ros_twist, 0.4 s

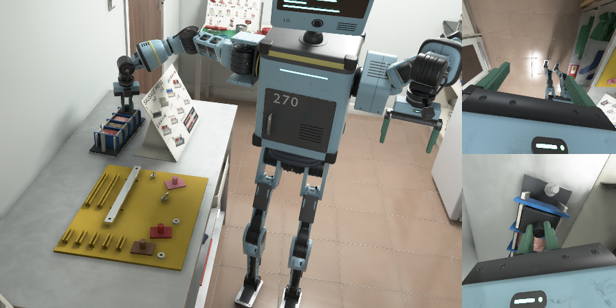R -35 -795 108, -5 -5 -100, -60 80 -1, 20. L 479 355 506, 0 0 -100, 0 -100 0, 110. Base. Camera 1676 225 1130, -81 -24 -54, -33 94 7

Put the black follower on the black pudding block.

right_twist: {linear: {x: -0.006, y: -0.006, z: -0.017}, angular: {x: 0.11, y: -0.10, z: 0.00}}
right_gripper: {position: 0.000}
left_twist: {linear: {x: 0.000, y: 0.000, z: 0.000}, angular: {x: 0.00, y: 0.00, z: 0.00}}
left_gripper: {position: 0.110}
cmd_vel: {linear: {x: 0.000, y: 0.000}, angular: {z: 0.000}}
